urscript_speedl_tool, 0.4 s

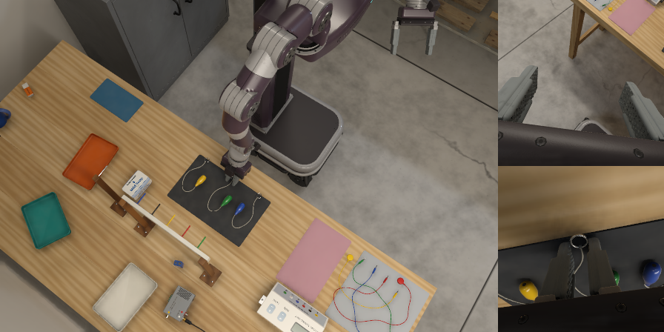R -78 1538 507, -18 95 -25, 80 0 -60, 19. L 472 1164 788, -1 67 -74, -100 0 2, 94. Base. Camera 1554, -1 94 34, 100 1 0

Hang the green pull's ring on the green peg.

speedl(in_tool([-0.065, 0.020, -0.099, 0.02, -0.24, -0.23]), a=5) # right
rq_move(216) # right
speedl(in_tool([0.000, 0.001, 0.000, 0.00, 0.00, 0.00]), a=5) # left
rq_move(0) # left
set_base([0.000, 0.000, 0.000])
